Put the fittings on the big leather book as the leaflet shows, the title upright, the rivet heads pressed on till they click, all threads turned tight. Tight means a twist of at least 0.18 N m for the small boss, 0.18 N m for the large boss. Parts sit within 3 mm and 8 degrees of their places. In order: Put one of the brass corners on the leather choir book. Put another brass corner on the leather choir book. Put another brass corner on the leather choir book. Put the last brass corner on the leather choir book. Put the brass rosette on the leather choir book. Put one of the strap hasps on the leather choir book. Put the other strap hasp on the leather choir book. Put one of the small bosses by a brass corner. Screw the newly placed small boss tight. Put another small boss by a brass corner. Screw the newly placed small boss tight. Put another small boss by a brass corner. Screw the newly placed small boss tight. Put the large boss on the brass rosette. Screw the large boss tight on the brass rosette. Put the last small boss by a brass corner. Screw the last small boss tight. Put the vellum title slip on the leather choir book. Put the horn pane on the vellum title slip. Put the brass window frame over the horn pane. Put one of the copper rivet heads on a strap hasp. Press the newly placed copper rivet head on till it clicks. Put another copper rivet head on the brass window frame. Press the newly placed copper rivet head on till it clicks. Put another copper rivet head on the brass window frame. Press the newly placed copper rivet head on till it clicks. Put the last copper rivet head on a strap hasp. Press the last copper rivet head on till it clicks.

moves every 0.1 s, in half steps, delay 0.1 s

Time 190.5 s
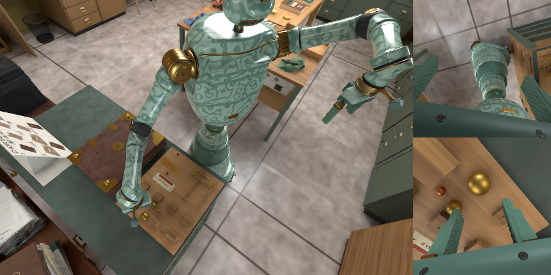C557 R448740307499600501409500459052e445685378 L628630362500600500409500458110e652582429

R511542473
R506538485500498500500
R503534492
R502528498498500500460
R500514500498500500460
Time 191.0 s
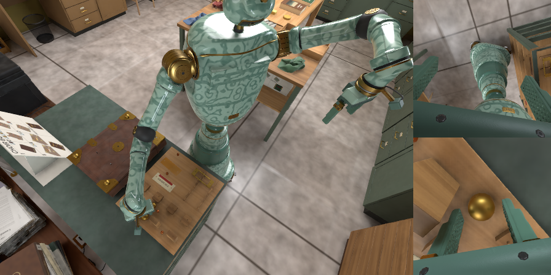C557 R450749302500600502409501459052e450685372 L628630362500600500409500458110e652582429

R500504502500500500460
R500502502500500500490
R500502502500500500490
R500502502500500500490
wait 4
R497474508500484500500
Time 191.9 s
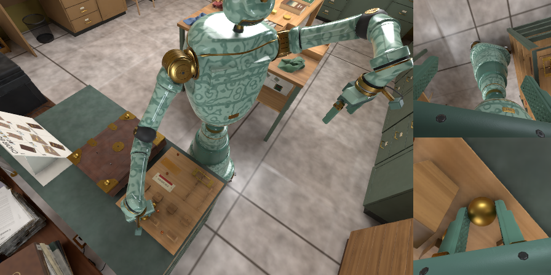C557 R451751302500600501409501459035e451685372 L628630362500600500409500458110e652582429

R490446517500466500500
R477430540500446500500
R464428568500428500500
R453438589502420500500e426480582
R449452597502418500500e435478589
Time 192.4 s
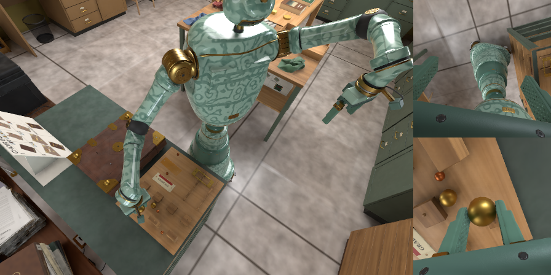C557 R446739310499600500431500428035e440683381 L628630362500600500409500458110e652582429

R446466600502418500500e445478594
R446472602502418500500e458480598
R446474604502418500500e472484601
R446476604502418500500e484484601
R445478606502418500500e494486600
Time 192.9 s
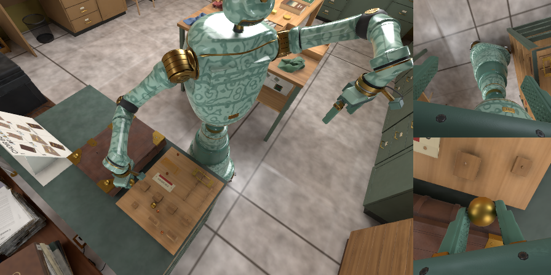C557 R433730334500600500491500400035e427678408 L627630362500600500409500458110e652582429

R443478606502418500500e505486599
R443478606502416500500e515488596
R446480604502418502500
R446488604500418502500
R446496600500422500500e542500575
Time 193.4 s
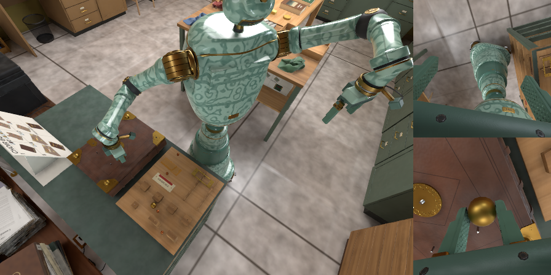C557 R417723364500600501568501427035e429675434 L627630362500600500409500458110e652582429

R459512580502436500500
R474526553502452502500
R487520525500474502500
R495506507500492500500
hold
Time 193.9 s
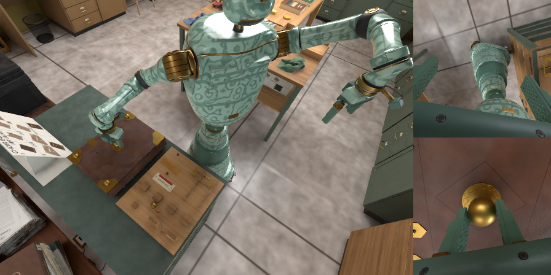C557 R407726382499600501595501470035e439677446 L627630362500600500409500458110e652582429

hold
R500508500
R502516500
R502514500
R500510500
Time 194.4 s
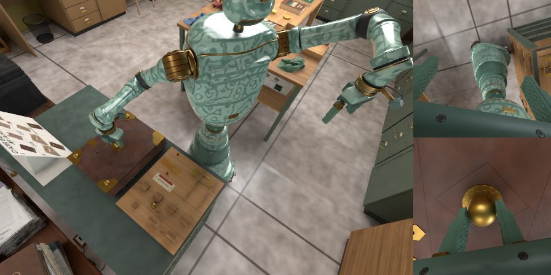C557 R407728382500600501596501471035e439678446 L627630362500600500409500458110e652582429

R500508500
R500508500
hold
hold
hold
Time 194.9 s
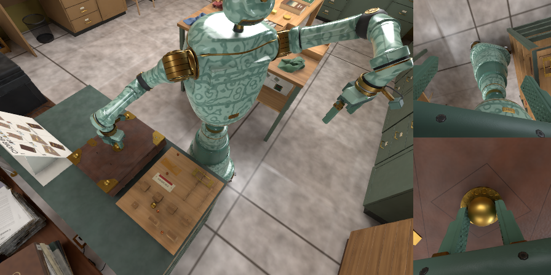C557 R407731382500600501596501471035e440679445 L628630362500600500409500458110e652582429

R500500502500548500500e506508497
R500500502500596500500
R500500500500614500500e504508496
R500500500500616500500
R500500500500616500500e504506496
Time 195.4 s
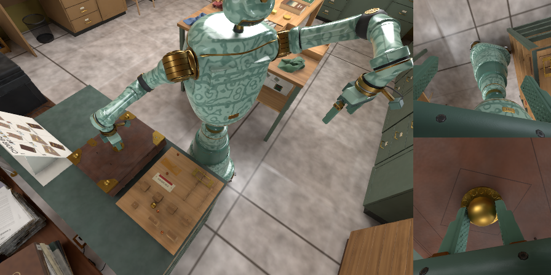C557 R407731382500600501556501418035e441681445 L628630362500600500409500458110e652582429

R500500500500616500500
R500500500500616500500e507506495
R500500500500616500500
R500500500500616500500e504506496
R500500500500616500500
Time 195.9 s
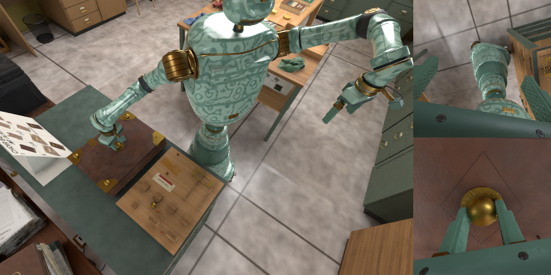C557 R407731382500600501453501412035e442682444 L627630362500600500409500458110e652582429

R500500500500616500500e504506496
R500500500500616500500
R500500500500616500500e506506497
R500500500500616500500
R500500500500618500500e506508497
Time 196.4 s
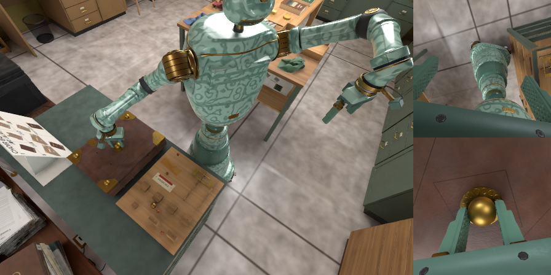C557 R407731382500600502400500500035e443683443 L627630362500600500409500458110e652582429

R500500500500618500500
R500500500500616500500e506508497
R500500500500616500500
R500500500500616500500e508506497
R500500500500616500500
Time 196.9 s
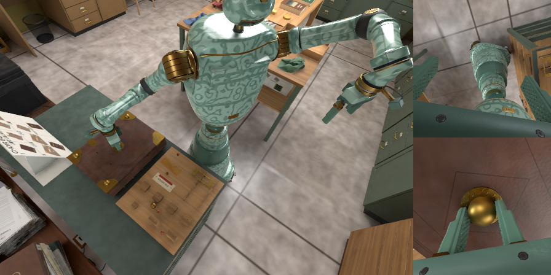C557 R408731382500600502454499589035e444684443 L628630362500600500409500458110e652583429

R500500500500616500500e508508497
R500500500500616500500
R500500500500614500500e509508495
R500500500500606502500
R500500500500566502500
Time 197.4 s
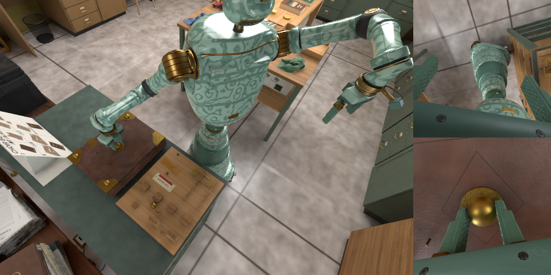C557 R408731382500600501556499583035e446686442 L627630362500600500409500458110e652582429

R500500500500524500500
hold
hold
R500502500500498500510
R500502500500498500508
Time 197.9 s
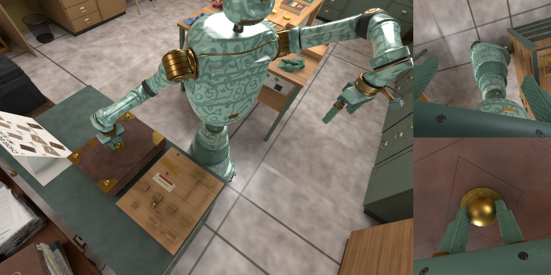C557 R408731382500600501571499570035e446686442 L628630362500600500409500458110e652582429

hold
hold
R500498502498492500500
R500498502498452500500e502502500
R500498500500410500500
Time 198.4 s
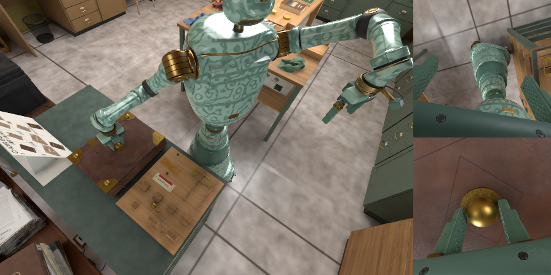C557 R407731382500600501566500575043e446686442 L628630362500600500409500458110e652582429

R500500500500388500500e494496501
R500500500500384500500
R500500500500384500500e496494504
R500498500500384500500
R500500500500384500500e496496502
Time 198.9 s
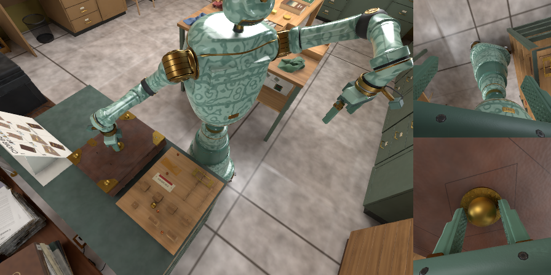C557 R407731382500600501479499598043e445685442 L627630362500600500409500458110e652582429

R500500502500384500500
R500500502500384500500e498498502
R500498500500384500500
R500500500500384500500e498498502
R500500502500382502500
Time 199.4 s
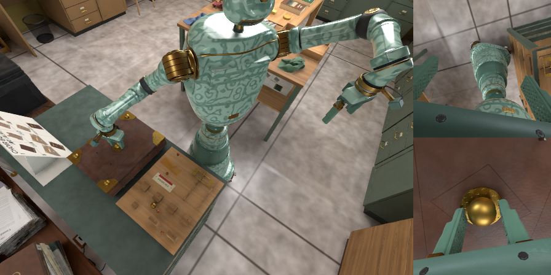C557 R407731382500600501404500527043e443683443 L628630362500600500409500458110e652582429

R500500500500384500500e498498502
R500498500500384500500
R500498500500384500500e498496502
R500500500500384500500
R500500500500384500500e498498502
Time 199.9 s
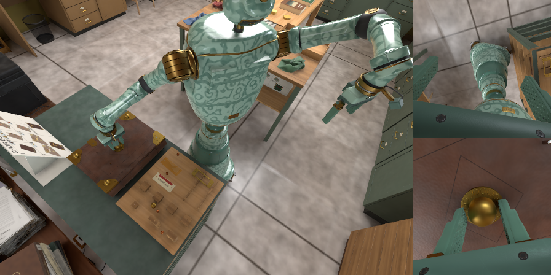C557 R408731382500600502440501420043e442682444 L627630362500600500409500458110e652582429

R500500502500384500500
R500500500500384500500e500498504
R500498500498384500500
R500498500498384500500e500498504
R500500500500384500500
